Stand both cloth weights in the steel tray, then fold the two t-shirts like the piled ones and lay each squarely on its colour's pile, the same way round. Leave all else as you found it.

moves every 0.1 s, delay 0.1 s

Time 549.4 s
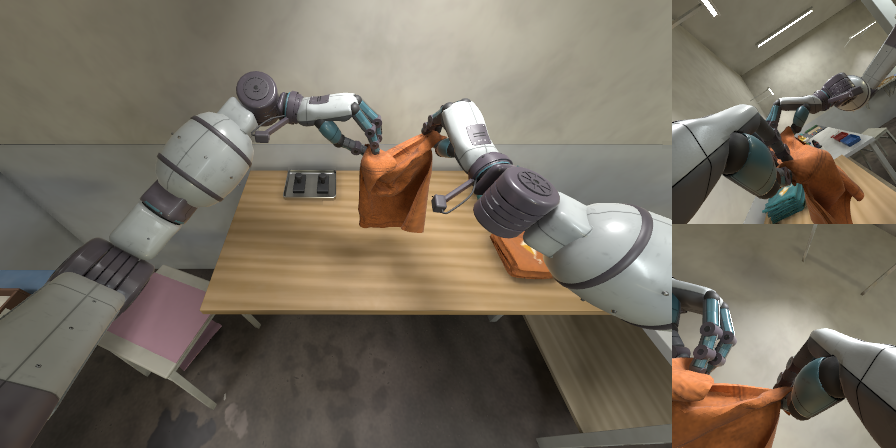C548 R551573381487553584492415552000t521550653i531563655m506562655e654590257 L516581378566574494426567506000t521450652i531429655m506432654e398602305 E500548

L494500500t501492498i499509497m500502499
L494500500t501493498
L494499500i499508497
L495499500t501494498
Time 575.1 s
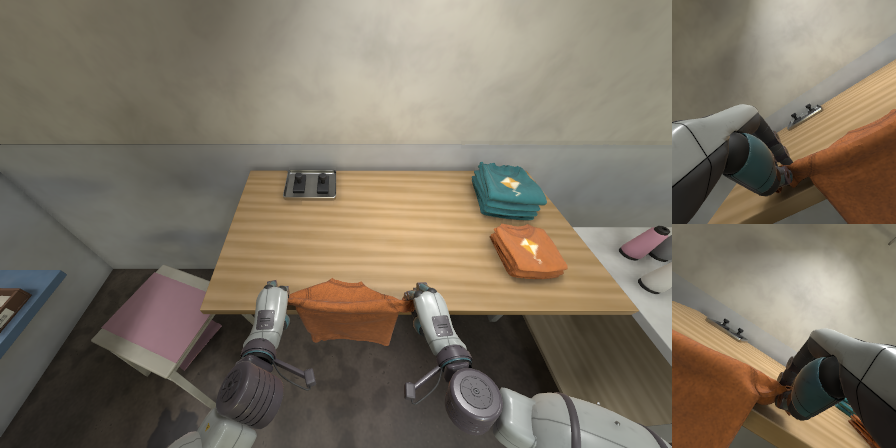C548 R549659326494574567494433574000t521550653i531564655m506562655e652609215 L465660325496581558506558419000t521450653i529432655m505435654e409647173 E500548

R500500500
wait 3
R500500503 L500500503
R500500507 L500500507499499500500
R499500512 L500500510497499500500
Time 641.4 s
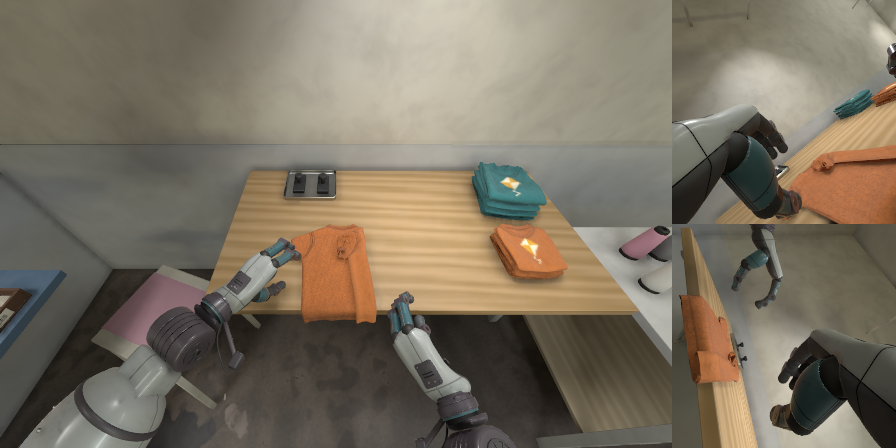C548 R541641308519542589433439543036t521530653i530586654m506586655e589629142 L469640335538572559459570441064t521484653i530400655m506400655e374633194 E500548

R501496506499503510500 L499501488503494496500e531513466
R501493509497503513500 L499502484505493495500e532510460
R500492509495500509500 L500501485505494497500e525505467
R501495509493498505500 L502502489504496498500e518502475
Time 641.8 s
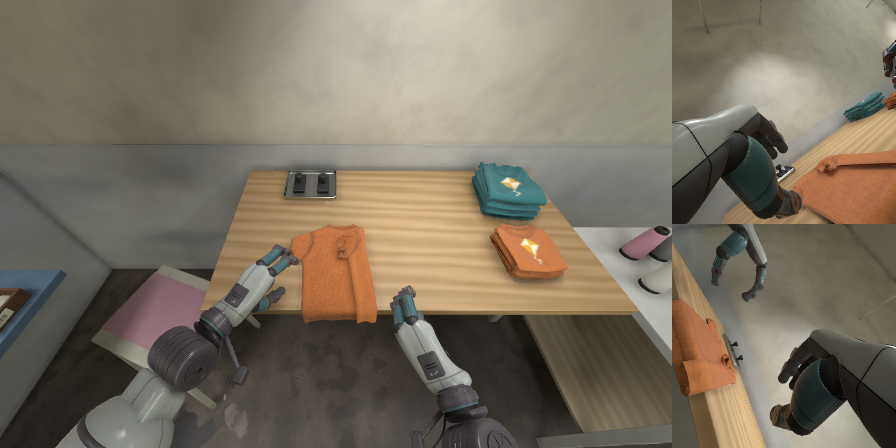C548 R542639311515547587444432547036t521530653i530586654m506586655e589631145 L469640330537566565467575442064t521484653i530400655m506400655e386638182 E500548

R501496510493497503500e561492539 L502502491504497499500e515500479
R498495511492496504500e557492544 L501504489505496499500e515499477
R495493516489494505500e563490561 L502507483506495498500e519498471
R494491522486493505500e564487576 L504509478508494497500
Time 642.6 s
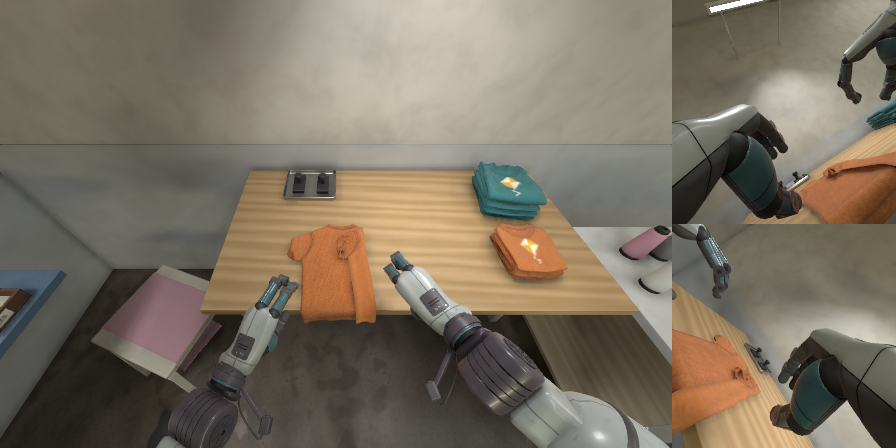C548 R535634328492577564444444561036t521530653i530586654m506586655e638624201 L471646314529549582482587455064t521484653i530400655m506400655e405635154 E500548

R485491531484493507500e501503561 L506516480508494496500
R484493531484493507500e497503557 L507516483508493497500
R483494531484493507500e499498558 L507515486508493497500
R483495530486492506500 L506514489507494497500
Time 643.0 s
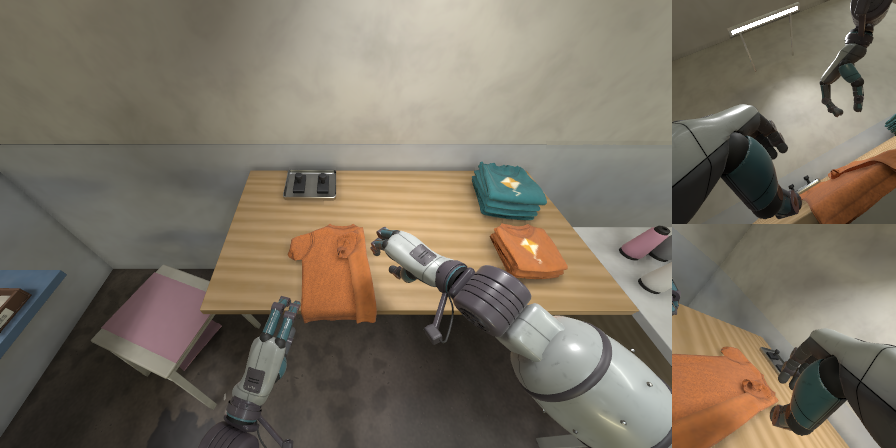C548 R528631341480588543442454567036t521530653i530586654m506586655e638625228 L474653307522536591491593465064t521484653i530400655m506400655e416634147 E500548

R482498527488490503500 L505514492506496498500
R479499525492487499500 L505512495505498499500
R476501525494485495500 L504511496503498499500
R472504525495484494500 L504510496502499499500
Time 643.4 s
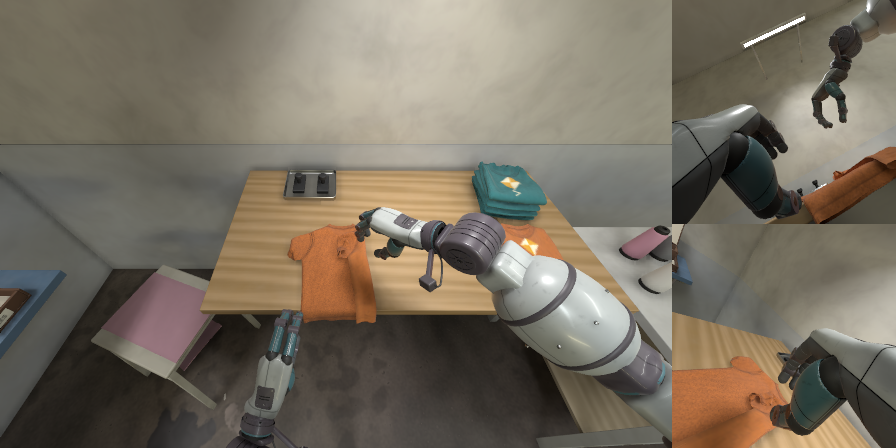C548 R520631350475593528432463563036t521530653i530586654m506586655e637620246 L476657304519529594494596472064t521484653i530400655m506400655e420635146 E500548

R469505525496484494500 L505510496503499500500
R467507524496484493500 L504510496503499500500
R464507523496484493500 L503510497503499499500
R462509522496484493500 L503510497502499499500
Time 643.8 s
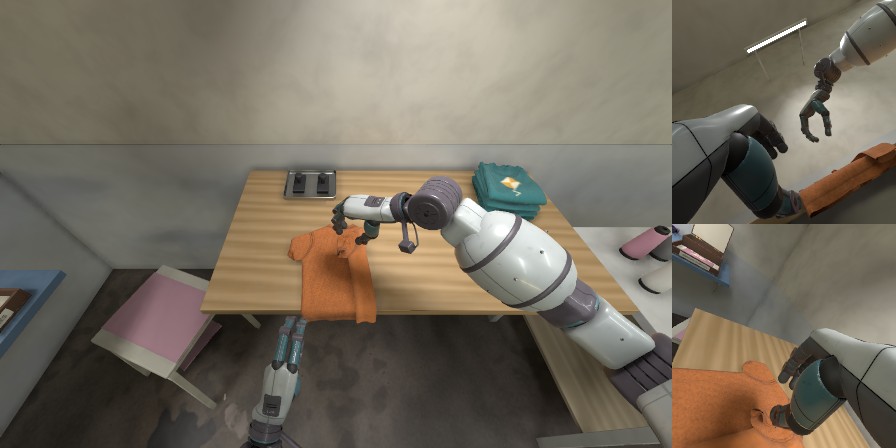C548 R506634361480597516415475546036t521530653i530586654m506586655e628617270 L477661302517525595495597476064t521484653i530400655m506400655e423637147 E500548

R462510522496484493500 L504511498502499500500
R461511520496484493500 L504510498503499500500e503505506
R461512518496484493500 L503510498503499499500e499505508
R461514516497484493500 L502511499502499499500e497505509
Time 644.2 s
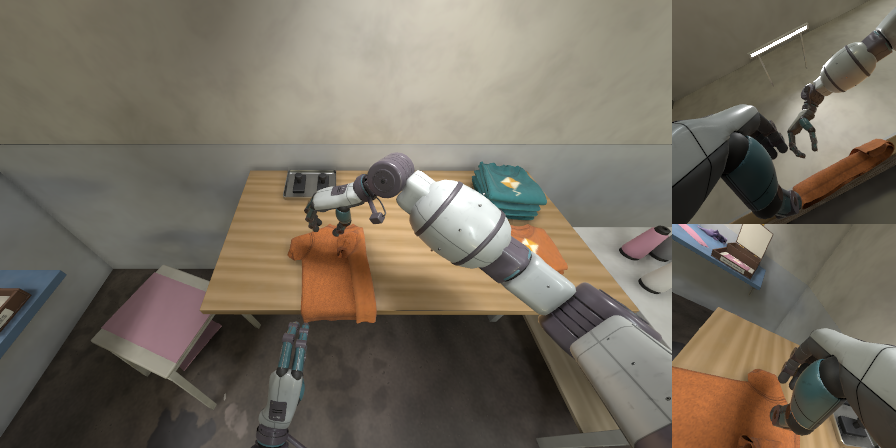C548 R490639369488599506404487525036t521530653i530586654m506586655e610614291 L479665301515520597497598480064t521484653i530400655m506400655e425638148 E500548

R461515514498484494500 L501511500502499500500e500505508
R463519511498485494500 L502512500502499500500e502505506
R467522508499487495500 L502510500
R473523506500489496500 L501508500
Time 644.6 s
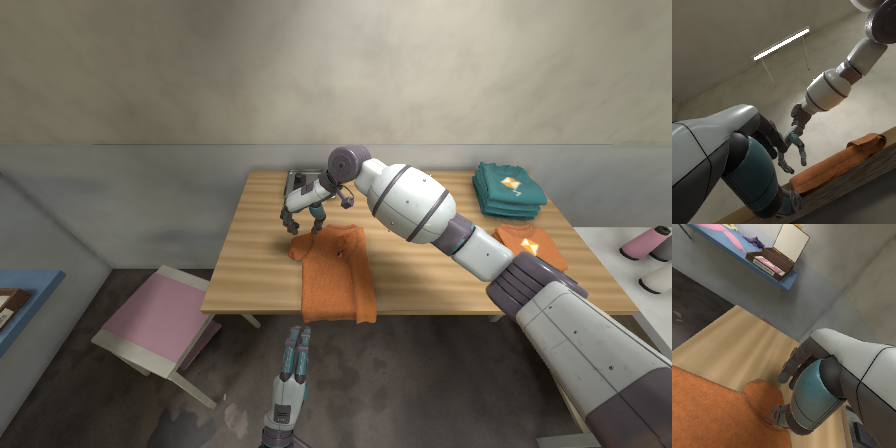C548 R474646374497600500400497502036t521530653i530586654m506586655e589611306 L480670301513517598498599483064t521484653i530400655m506400655e425640152 E500548

R480520503500492498500 L500506500
R486513502501495499500 L500504499
R493507501 L500502499
R498501500500499500500
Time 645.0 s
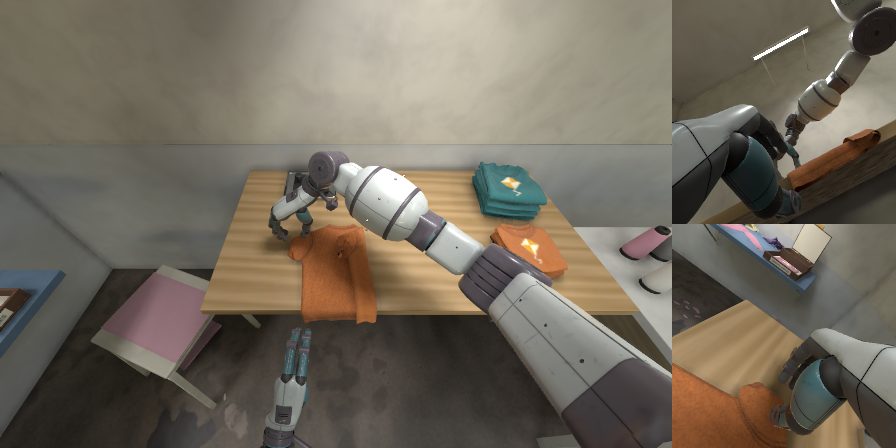C548 R465654376500600500400500491036t521530653i530586654m506586655e576610310 L480672301514517598497599483064t521484653i530400655m506400655e425641153 E500548

R501500500500500500500
hold
hold
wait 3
R500500501
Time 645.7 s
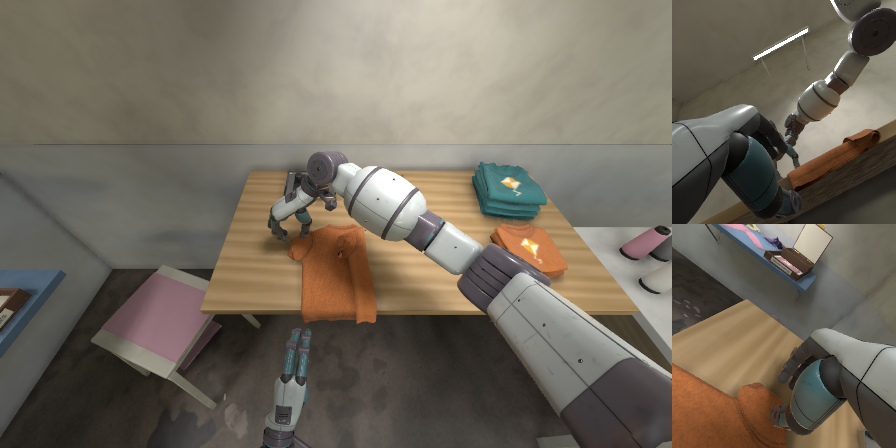C548 R466654376500600500400500491036t521530653i530586654m506586655e576610310 L480672301514517598497599483064t521484653i530400655m506400655e425641153 E500548

hold
hold
R500501500 L500500505
R499503499 L501501509
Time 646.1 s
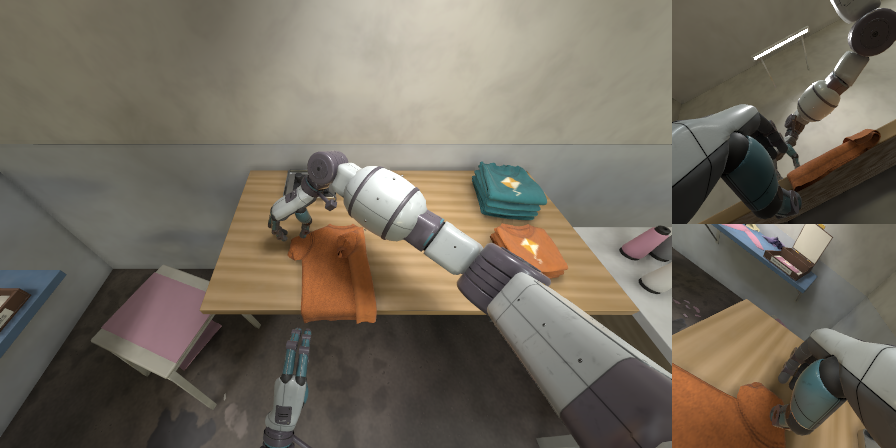C548 R466654376500600500400500491036t521530653i530586654m506586655e576610310 L480673301514517598497598483064t521484653i530400655m506400655e425641153 E500548

R498505499 L501501514
R498506499 L502501517e496507515
R498505500 L501501518e490508519
R498505500 L500501518e493507517
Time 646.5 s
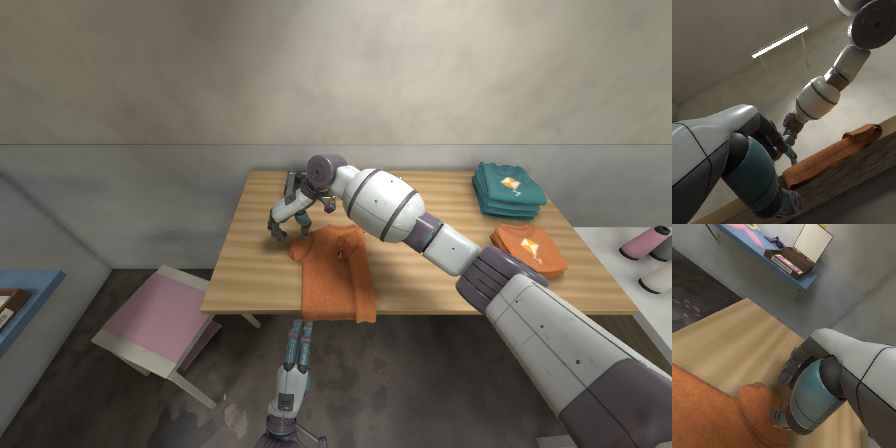C548 R465656376500600500400500491036t521530653i530586654m506586655e576611310 L480673308514517598497599483064t521484653i530400655m506400655e425644158 E500548

R498505499 L501500518e499507514
R498503500 L501499518e502507513
R499504500 L500500517e502506512
R499504500 L500499517e502506512
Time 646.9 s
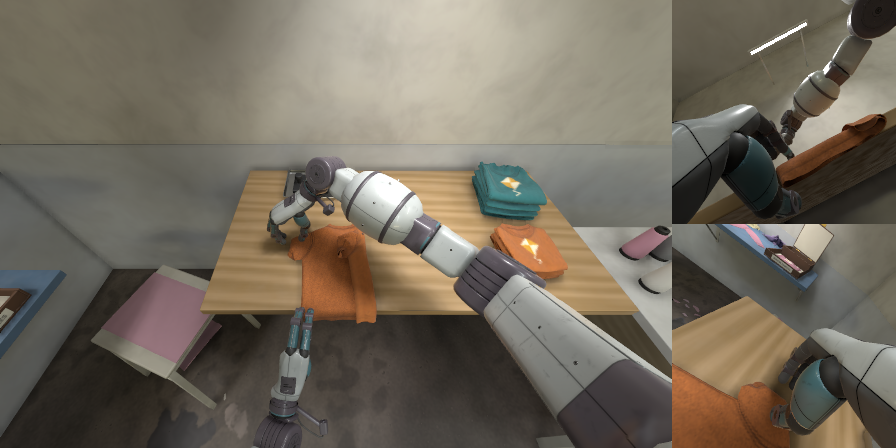C548 R464658376500600500400500491036t521530653i530586654m506586655e575612310 L480673316514517598497599483064t521484653i530400655m506400655e424647165 E500548

R498504500 L500496514e502504509
R498505499 L500494509e502502504
R499502500 L500492505e501501501
R500502500 L500493502e500500499
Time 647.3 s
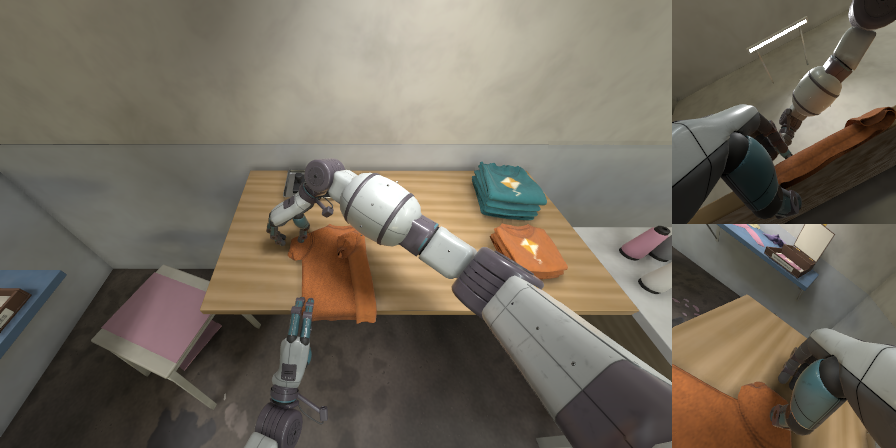C548 R463660376500600500400500491036t521530653i530586654m506586655e574612309 L480671321514517598497598483064t521484653i530400655m506400655e425649169 E500548

Le500500499
hold
hold
hold
Lt500498500m500501500
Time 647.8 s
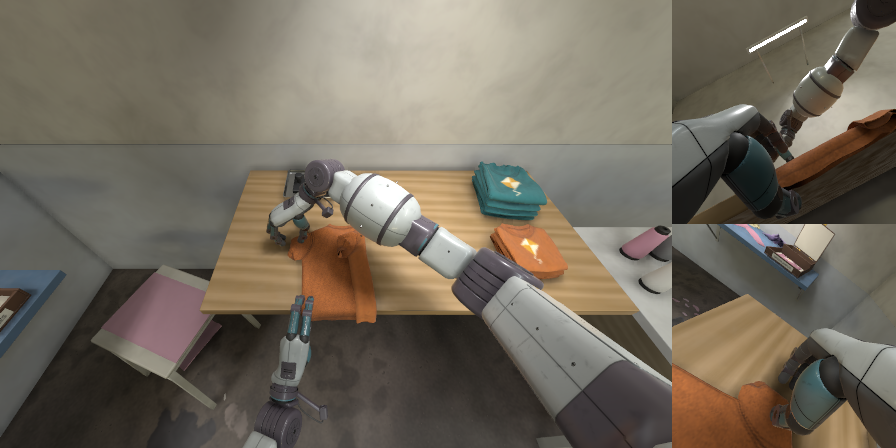C548 R463660376500600500400500491036t521530653i530586654m506586655e574612309 L480670321513517598497598483064t521484653i530400655m506400655e425649168 E500548

L500499497t500495500i500504500m500504500
L500498494t500494500i500505500m500505500
L500499492t500495500i500505500m500505500
L500500493t500496500i500505500m500505500
L500500494t500496500i500505500m500505500
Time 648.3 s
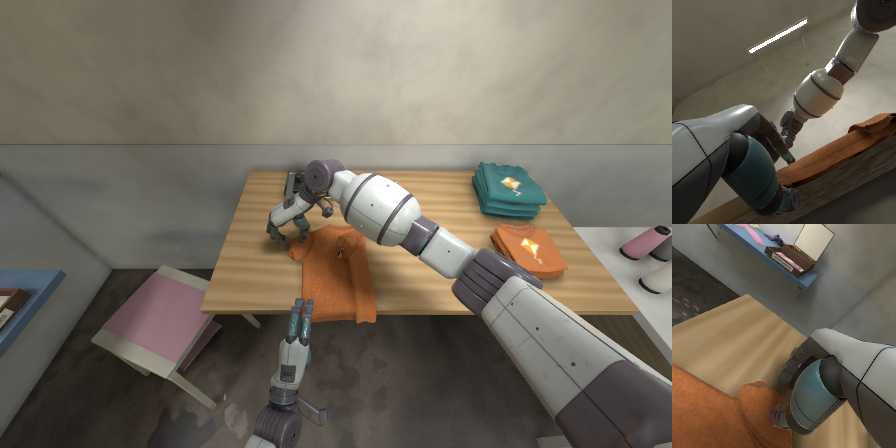C548 R463660376500600500400500491036t521530653i530586654m506586655e574612309 L480669319514517598497598483053t521478653i530405655m506405655e424648166 E500548

L500499495i500505500m500506500
L500499496t500496500i500505500m500506500
L500498498t500496500i500505500m500506500
L500498499t500496500i500505500m500506500
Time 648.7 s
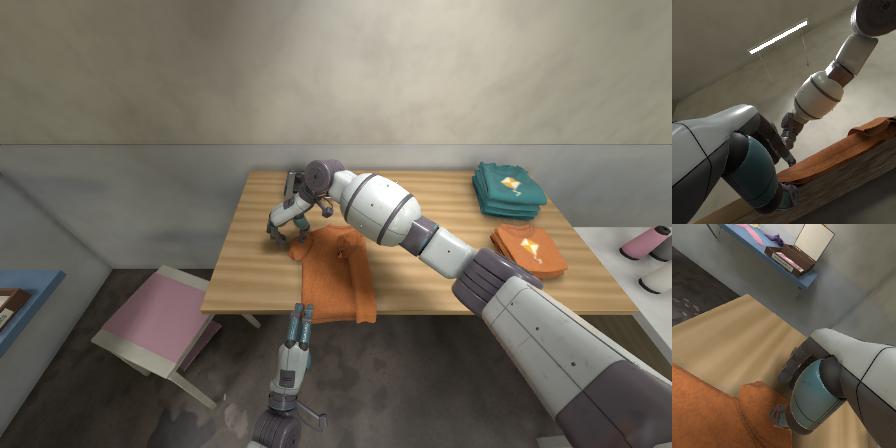C548 R463660376500600500400500491036t521530653i530586654m506586655e574612309 L480669317514517598497598483043t522475653i530411655m506411655e424647164 E500548

Lt500496500i500505500m500506500
L500499500t500496500i500505500m500506500
Lt500495500i500506500m500506500
L500499500t500495500i500506500m500506500
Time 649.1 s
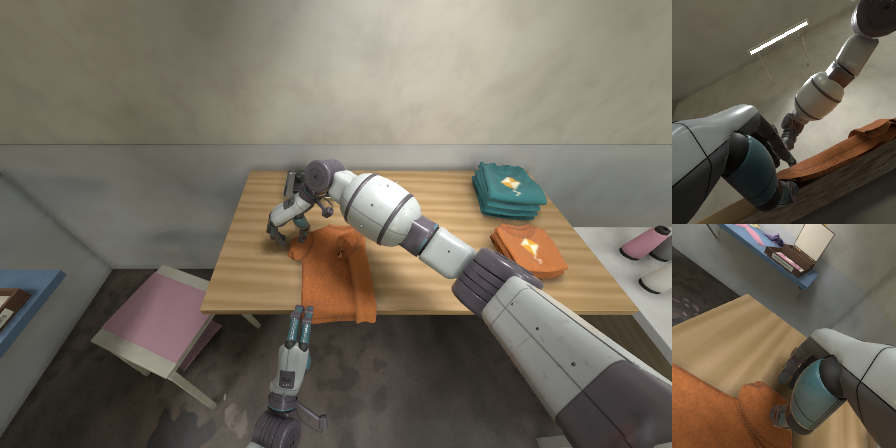C548 R463660376500600500400500491036t521530653i530586654m506586655e574612309 L480668317514517598497599483030t522470653i530418655m506420655e424647164 E500548

Lt500495500i500506500m500506500
L500499500t500495500i500506500m500506500
Lt499495500i500506500m500506500
Lt499495500i500506500m500506500
